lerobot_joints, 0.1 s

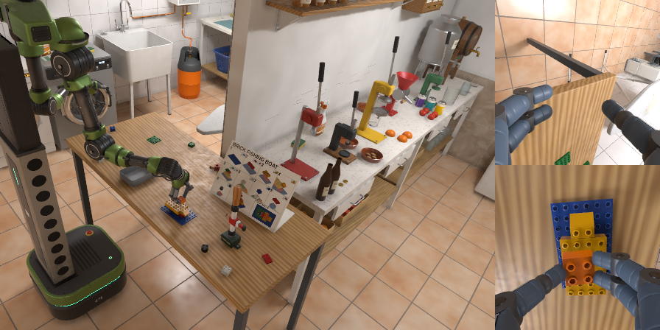R joints 67 6 92 41 -84 109, 330 -599 98, 5 1 -100, -99 -10 -5, 25, tips 0 -19 144, 12 23 146, -12 23 146. L joints 45 -8 99 75 -52 107, 509 419 141, 62 -15 -77, 78 1 62, 51, tips 0 35 145, 12 -34 147, -12 -34 146. Torso joints 816. Base. Camera -485 -1644 1259, 63 52 -58, 69 -71 12
{"right_j1.pos": 66.5, "right_j2.pos": 6.0, "right_j3.pos": 91.8, "right_j4.pos": 40.6, "right_j5.pos": -84.0, "right_j6.pos": 108.8, "right_grip.pos": 20, "right_thumb_x.pos": 0.0, "right_thumb_y.pos": -19.3, "right_thumb_z.pos": 143.7, "right_index_x.pos": 11.5, "right_index_y.pos": 22.7, "right_index_z.pos": 146.3, "right_middle_x.pos": -11.5, "right_middle_y.pos": 22.6, "right_middle_z.pos": 146.3, "left_j1.pos": 44.6, "left_j2.pos": -7.9, "left_j3.pos": 98.8, "left_j4.pos": 75.3, "left_j5.pos": -52.0, "left_j6.pos": 106.9, "left_grip.pos": 41, "left_thumb_x.pos": 0.0, "left_thumb_y.pos": 34.5, "left_thumb_z.pos": 145.5, "left_index_x.pos": 11.5, "left_index_y.pos": -34.0, "left_index_z.pos": 147.0, "left_middle_x.pos": -11.5, "left_middle_y.pos": -33.8, "left_middle_z.pos": 146.4, "t1.pos": 815.8, "forward.pos": 0.0, "left.pos": 0.0, "turn_left.pos": 0.0}

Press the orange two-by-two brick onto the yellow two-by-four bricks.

{"right_j1.pos": 66.2, "right_j2.pos": 6.6, "right_j3.pos": 89.9, "right_j4.pos": 37.9, "right_j5.pos": -82.7, "right_j6.pos": 109.0, "right_grip.pos": 8, "right_thumb_x.pos": 0.0, "right_thumb_y.pos": 8.8, "right_thumb_z.pos": 129.7, "right_index_x.pos": 11.5, "right_index_y.pos": -4.5, "right_index_z.pos": 135.1, "right_middle_x.pos": -11.5, "right_middle_y.pos": -4.5, "right_middle_z.pos": 135.1, "left_j1.pos": 44.7, "left_j2.pos": -8.0, "left_j3.pos": 98.9, "left_j4.pos": 75.3, "left_j5.pos": -52.0, "left_j6.pos": 106.9, "left_grip.pos": 41, "left_thumb_x.pos": 0.0, "left_thumb_y.pos": 34.1, "left_thumb_z.pos": 145.5, "left_index_x.pos": 11.5, "left_index_y.pos": -34.0, "left_index_z.pos": 147.2, "left_middle_x.pos": -11.5, "left_middle_y.pos": -33.9, "left_middle_z.pos": 146.4, "t1.pos": 815.9, "forward.pos": 0.0, "left.pos": 0.0, "turn_left.pos": 0.0}
